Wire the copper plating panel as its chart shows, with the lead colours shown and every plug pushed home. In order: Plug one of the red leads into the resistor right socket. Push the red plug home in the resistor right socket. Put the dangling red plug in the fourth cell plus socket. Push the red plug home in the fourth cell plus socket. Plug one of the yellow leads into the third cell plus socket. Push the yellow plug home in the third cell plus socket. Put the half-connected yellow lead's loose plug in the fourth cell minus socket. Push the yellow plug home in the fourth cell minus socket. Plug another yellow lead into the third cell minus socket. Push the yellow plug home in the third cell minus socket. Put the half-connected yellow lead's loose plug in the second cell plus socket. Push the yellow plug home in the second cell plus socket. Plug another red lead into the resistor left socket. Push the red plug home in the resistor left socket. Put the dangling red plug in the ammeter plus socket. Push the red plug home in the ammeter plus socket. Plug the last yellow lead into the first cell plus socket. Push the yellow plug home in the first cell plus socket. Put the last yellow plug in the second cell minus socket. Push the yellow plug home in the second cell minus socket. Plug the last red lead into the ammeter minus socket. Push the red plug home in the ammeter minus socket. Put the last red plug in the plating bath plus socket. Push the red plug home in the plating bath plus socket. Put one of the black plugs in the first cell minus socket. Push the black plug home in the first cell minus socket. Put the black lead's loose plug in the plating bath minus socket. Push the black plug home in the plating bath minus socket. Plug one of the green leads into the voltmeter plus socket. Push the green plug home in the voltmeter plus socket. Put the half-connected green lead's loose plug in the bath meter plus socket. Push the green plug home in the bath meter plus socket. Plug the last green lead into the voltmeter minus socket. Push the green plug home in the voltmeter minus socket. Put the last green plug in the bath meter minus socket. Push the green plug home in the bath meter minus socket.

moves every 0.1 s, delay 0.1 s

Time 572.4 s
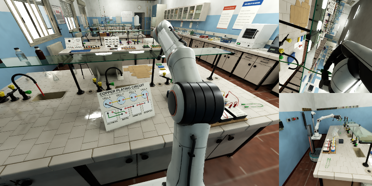C536 R560548459580536547451496587000t524552655i526578657m509564590r486561580l469559573e531547300

B492547500
B493541500
B495534500
B496526500
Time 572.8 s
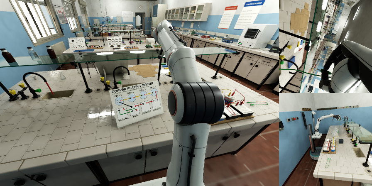C536 R560548459580536547451496587000t524552655i526578657m509564590r486561580l469559573e531547300

B497518500
B498511500
hold
hold
